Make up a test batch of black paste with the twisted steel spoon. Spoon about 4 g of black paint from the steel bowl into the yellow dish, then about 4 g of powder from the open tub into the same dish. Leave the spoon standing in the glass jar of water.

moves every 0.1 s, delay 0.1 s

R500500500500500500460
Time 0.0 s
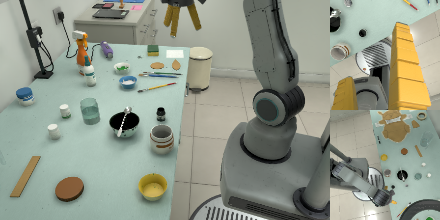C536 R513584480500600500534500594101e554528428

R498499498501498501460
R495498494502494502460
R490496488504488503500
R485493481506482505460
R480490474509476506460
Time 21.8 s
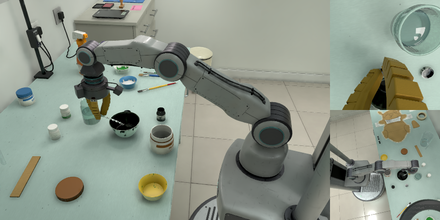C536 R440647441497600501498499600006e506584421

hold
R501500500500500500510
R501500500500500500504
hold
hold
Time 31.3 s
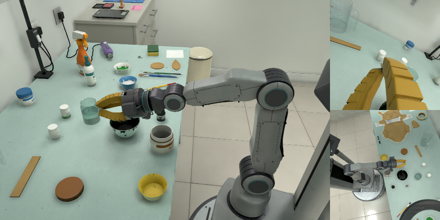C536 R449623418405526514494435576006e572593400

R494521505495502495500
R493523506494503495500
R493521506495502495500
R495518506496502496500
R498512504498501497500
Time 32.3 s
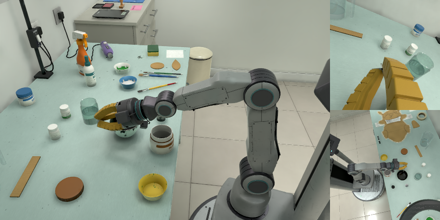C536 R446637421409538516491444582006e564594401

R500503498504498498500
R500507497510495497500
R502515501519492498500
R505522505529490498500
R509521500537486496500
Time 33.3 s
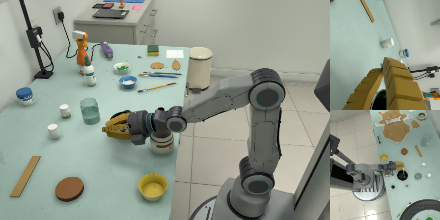C536 R452642417404525514476404514005e568594400

R504486496512497510500
R502490497509498507500
R500495499505499504500
hold
hold
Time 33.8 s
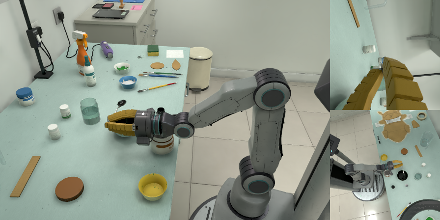C536 R455635414401507513492401492005e570594400

hold
R513501477499495498500
R527501454499490497500
R534500446499487496500
R533501444499486495500
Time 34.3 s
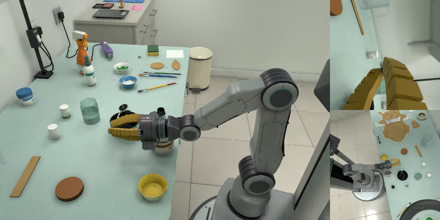C536 R460635405401509506491401492005e576593399

R534501444500485496500
R536501445500484496500
R537502446500483495500
R537501447500483495500
R537501448500482495500
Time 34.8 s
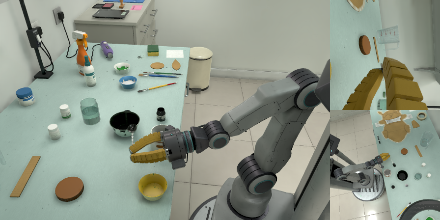C536 R479636377404516479486402489005e595595402

R538501449500482494500
R537501451499482494500
R536500453498483495500
R532499458494485495500
R525497466489490494500
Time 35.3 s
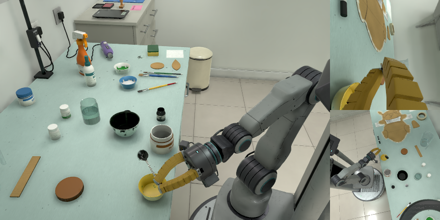C536 R498636352416524451481403485005e603598413

R509495481480498489500
R495492496472507484500
R485490508468512483500
R479489516467514483500
R477487522467515484500
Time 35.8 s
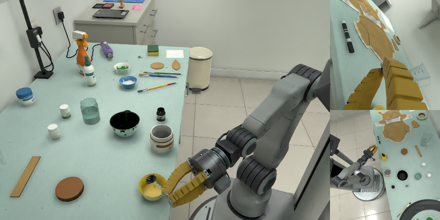C536 R501633344420519443462411524005e601598415

R477485527468515486500
R478486531468515488500
R479489534469516488500
R480493536470515488500
R482496536473514490500
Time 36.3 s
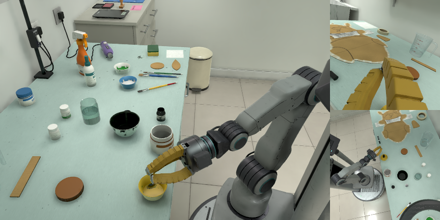C536 R490626357410511458458454578005e602597410

R487498528480511493500
R493500519487507496500
R497500510494503498500
R499500504
R499500502
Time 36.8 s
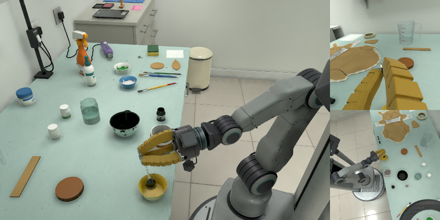C536 R485625369405510470469487594005e602597406

R499500501500500500500
R500499499502499500500
R503490491514495504500
R506482484525492509500
R504483488527493510500
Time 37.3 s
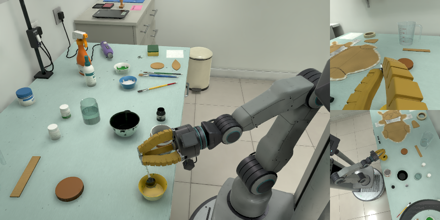C536 R485623368406511469467478592005e603597407

R499489498524497508500
R488495518517504505500
R477499536510510502500
R470502545506513500500
R468503549505514500500
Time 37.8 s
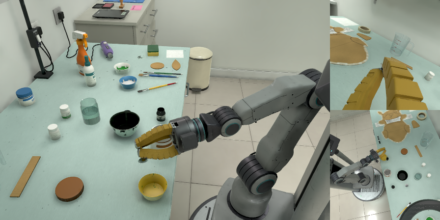C536 R481618371404512473472442576005e602597406

R468503551505514500500
R468503552505514499500
R468503553505513499500
R469503553505512499500
R470505551505511498500
